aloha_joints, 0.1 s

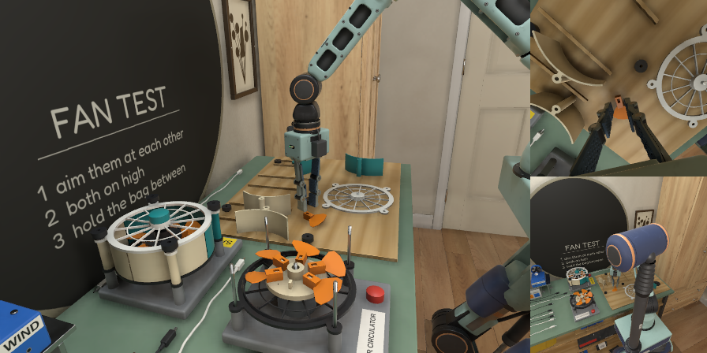R joints 14 38 13 104 -12 39 38, 521 -34 63, 0 1 -100, -54 -84 -1, 26. Torso joints 354. Base. Camera 321 748 442, 35 -87 -36, -94 -35 -6
[0.245, 0.664, 0.224, 1.815, -0.210, 0.682, 0.663, 0.19, 0.354, 0.000, 0.000, 0.000]

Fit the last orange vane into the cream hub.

[0.230, 0.683, 0.211, 1.808, -0.216, 0.675, 0.680, 0.19, 0.354, 0.000, 0.000, 0.000]
